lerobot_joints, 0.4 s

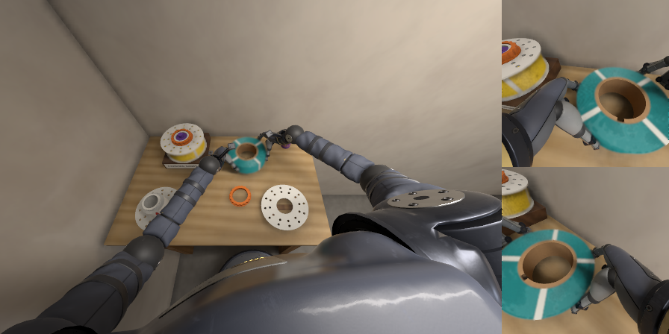R joints 27 42 -41 81 55 -40 29, 590 -252 59, -1 40 -92, 100 -4 -3, 96, tips 9 -14 122, 19 108 123, 6 106 125, -10 40 66, -21 39 60. L joints 30 1 -50 70 8 -45 72, 585 -103 55, 4 -55 -83, -99 -13 4, 96, tips 8 18 120, 20 -109 123, 6 -106 125, -10 -40 66, -21 -39 59. Torso joints 876. Base. Head -20 57. Camera 119 -25 714, 50 -18 -84, -34 -94 0
{"right_j1.pos": 26.6, "right_j2.pos": 42.4, "right_j3.pos": -40.6, "right_j4.pos": 80.8, "right_j5.pos": 54.5, "right_j6.pos": -39.6, "right_j7.pos": 29.4, "right_grip.pos": 100, "right_thumb_x.pos": 9.0, "right_thumb_y.pos": -14.1, "right_thumb_z.pos": 121.6, "right_index_x.pos": 19.2, "right_index_y.pos": 108.4, "right_index_z.pos": 123.0, "right_middle_x.pos": 5.9, "right_middle_y.pos": 105.9, "right_middle_z.pos": 125.3, "right_ring_x.pos": -9.7, "right_ring_y.pos": 40.4, "right_ring_z.pos": 66.1, "right_little_x.pos": -21.1, "right_little_y.pos": 38.8, "right_little_z.pos": 59.9, "left_j1.pos": 30.0, "left_j2.pos": 1.5, "left_j3.pos": -50.1, "left_j4.pos": 70.1, "left_j5.pos": 7.6, "left_j6.pos": -45.2, "left_j7.pos": 71.6, "left_grip.pos": 100, "left_thumb_x.pos": 8.2, "left_thumb_y.pos": 17.8, "left_thumb_z.pos": 120.2, "left_index_x.pos": 19.9, "left_index_y.pos": -109.2, "left_index_z.pos": 122.8, "left_middle_x.pos": 5.9, "left_middle_y.pos": -106.2, "left_middle_z.pos": 125.3, "left_ring_x.pos": -9.7, "left_ring_y.pos": -40.3, "left_ring_z.pos": 66.4, "left_little_x.pos": -21.2, "left_little_y.pos": -39.2, "left_little_z.pos": 59.5, "t1.pos": 876.3, "forward.pos": 0.0, "left.pos": 0.0, "turn_left.pos": 0.0, "pan.pos": -20.1, "tilt.pos": 57.4}

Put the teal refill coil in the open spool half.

{"right_j1.pos": 30.2, "right_j2.pos": 42.1, "right_j3.pos": -41.9, "right_j4.pos": 90.6, "right_j5.pos": 51.2, "right_j6.pos": -47.9, "right_j7.pos": 36.0, "right_grip.pos": 95, "right_thumb_x.pos": 24.3, "right_thumb_y.pos": -9.8, "right_thumb_z.pos": 123.8, "right_index_x.pos": 26.9, "right_index_y.pos": 101.4, "right_index_z.pos": 125.9, "right_middle_x.pos": 6.0, "right_middle_y.pos": 106.0, "right_middle_z.pos": 125.2, "right_ring_x.pos": -9.8, "right_ring_y.pos": 40.2, "right_ring_z.pos": 65.3, "right_little_x.pos": -20.8, "right_little_y.pos": 38.7, "right_little_z.pos": 59.8, "left_j1.pos": 27.4, "left_j2.pos": 7.7, "left_j3.pos": -47.0, "left_j4.pos": 87.5, "left_j5.pos": 8.2, "left_j6.pos": -57.0, "left_j7.pos": 73.1, "left_grip.pos": 99, "left_thumb_x.pos": 26.2, "left_thumb_y.pos": 3.9, "left_thumb_z.pos": 125.6, "left_index_x.pos": 25.6, "left_index_y.pos": -99.2, "left_index_z.pos": 126.5, "left_middle_x.pos": 5.5, "left_middle_y.pos": -106.2, "left_middle_z.pos": 125.3, "left_ring_x.pos": -9.7, "left_ring_y.pos": -40.3, "left_ring_z.pos": 66.8, "left_little_x.pos": -21.0, "left_little_y.pos": -39.2, "left_little_z.pos": 59.3, "t1.pos": 877.3, "forward.pos": 0.0, "left.pos": 0.0, "turn_left.pos": 0.0, "pan.pos": -20.1, "tilt.pos": 57.4}
